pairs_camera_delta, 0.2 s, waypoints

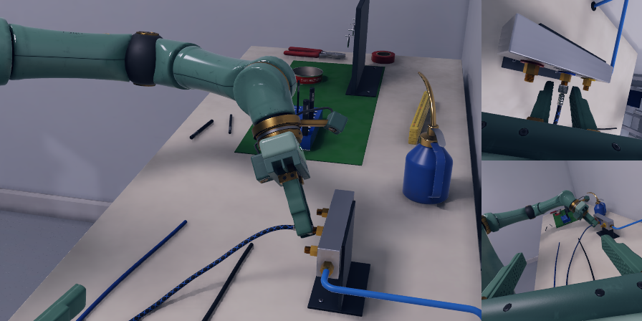R -190 98 562, 36 -34 87, 92 25 -29, 110. L 86 90 925, 25 94 -24, -21 -20 -96, 25. Camera 568, -1 -90 -43

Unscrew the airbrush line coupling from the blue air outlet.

R: position x=+0 y=+0 z=+0 | L: position x=+1 y=+0 z=-1 rotation rx=+16.1 ry=+1.6 rz=-3.7
